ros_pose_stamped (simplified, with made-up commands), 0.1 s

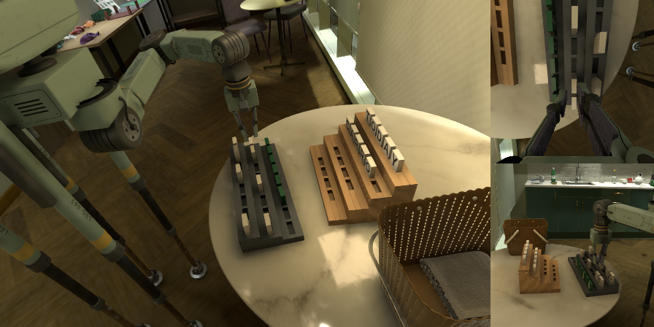R 558 81 894, 1 0 -100, -100 -5 -1, 17. Base. Camera 596 -577 1346, -9 75 -65, 98 -6 -19
pose: {position: {x: 0.5581, y: 0.0813, z: 0.8938}, orientation: {x: -0.724, y: 0.690, z: -0.004, w: 0.002}}
gripper: {position: 0.0173}
base: {forward: 0.0000, left: 0.0000, turn_left: 0.000}

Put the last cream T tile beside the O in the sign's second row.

pose: {position: {x: 0.5531, y: 0.0833, z: 0.8658}, orientation: {x: -0.724, y: 0.690, z: -0.001, w: 0.000}}
